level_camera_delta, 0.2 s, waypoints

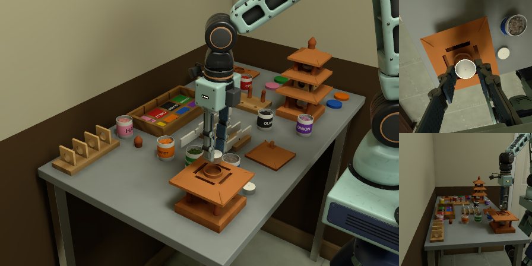R 57 570 905, 1 100 0, 59 -1 81, 37. Base. Camera 748, 2 51 86, 100 -4 0

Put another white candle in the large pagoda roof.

R498517494499500501498 B500500500
